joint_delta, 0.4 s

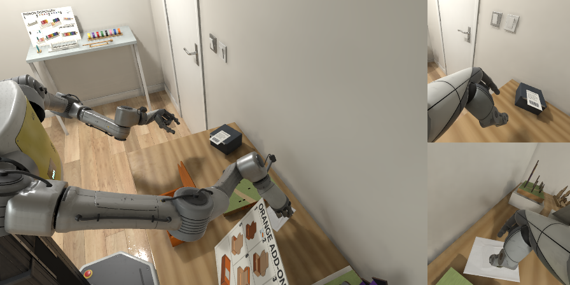R joints 64 26 -85 58 40 -80 147, 805 -228 43, 30 6 -95, 15 -99 -2, 29, tips 13 19 134, 16 82 136, 7 47 80, -11 44 71. L joints 4 55 -41 127 -16 -66 141, 559 301 150, 63 -44 -64, -57 -82 0, 31, tips 13 -18 134, 16 -83 135, 7 -48 80, -11 -43 71. Torso joints 849. Base. Camera 364 -690 908, 27 70 -66, 92 -39 -4

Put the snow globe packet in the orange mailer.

R490527494555473514491525t497482500i499518500m500500500r500500500 L500500500500500500500501t500500500m500500500r500500500 B500500500
